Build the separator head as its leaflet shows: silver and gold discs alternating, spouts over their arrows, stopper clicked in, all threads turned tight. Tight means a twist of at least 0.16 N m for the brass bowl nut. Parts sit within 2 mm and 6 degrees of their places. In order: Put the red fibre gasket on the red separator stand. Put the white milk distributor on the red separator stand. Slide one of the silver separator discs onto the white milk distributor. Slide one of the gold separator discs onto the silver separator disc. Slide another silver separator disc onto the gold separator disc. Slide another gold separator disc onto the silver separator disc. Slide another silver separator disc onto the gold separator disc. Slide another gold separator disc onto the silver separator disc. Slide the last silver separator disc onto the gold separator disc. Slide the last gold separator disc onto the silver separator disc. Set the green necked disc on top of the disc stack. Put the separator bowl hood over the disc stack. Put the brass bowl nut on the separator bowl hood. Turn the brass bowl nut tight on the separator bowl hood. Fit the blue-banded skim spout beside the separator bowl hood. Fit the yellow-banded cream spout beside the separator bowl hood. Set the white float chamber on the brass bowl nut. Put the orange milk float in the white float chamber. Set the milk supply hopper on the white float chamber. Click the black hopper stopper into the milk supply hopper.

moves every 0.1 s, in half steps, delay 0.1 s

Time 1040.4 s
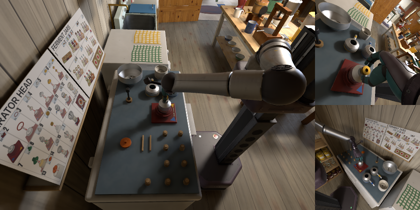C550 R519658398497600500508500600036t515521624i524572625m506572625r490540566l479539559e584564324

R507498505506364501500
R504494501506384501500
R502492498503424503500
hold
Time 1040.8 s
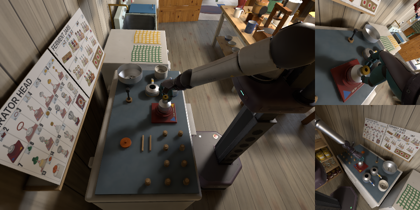C550 R520659399499600502436498577036t515521624i524572625m506572625r490540566l479539559e581542338

hold
hold
R502498502500500502500
hold
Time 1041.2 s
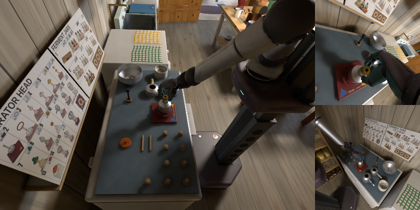C550 R519658398497600502425496566036t515521624i524572625m506572625r490540566l479539559e578535345

hold
hold
Rt500504500i500496500m500495500
hold
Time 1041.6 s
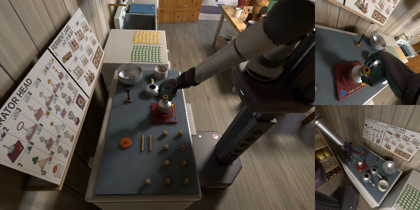C550 R519658398496600502425496566036t515521624i524572625m506572625r490540566l479539559e579535345

Rt500504500i500496500m500495500
Rt500504500i500496500m500495500
Ri500496500m500495500
Rt500499500i499500500m500499500
Rt501510498i499496499m500495498r500500499l500500499
Rt502521494i499491497m500491495r500500497l500500497
R503500503500504500500t503528490i499487496m499487494
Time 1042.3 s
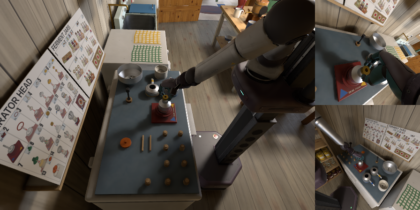C550 R519658398496600502425496566026t515525624i523567625m506566626r490540566l479539559e579535345

R503500505498540500500m499487494r500500497
R501500506496580501500t502527491i498487496m499486495r500500497l501501498e559624370
R500498502497614503500l501501498e568676352
R500498500497632503500m500488496r500500497l501501498
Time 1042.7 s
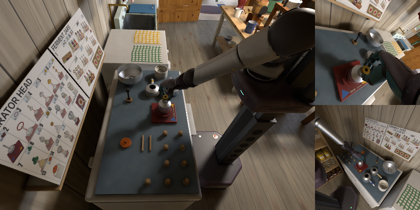C550 R520658398497600502438497578023t517527624i524566625m506564624r490540562l479540556e582542336

R500498500497638505500t501528490l500500498
R502498502497642503500r500501497l500500498
R502498502497642503500
R502498502496642501500l500501498
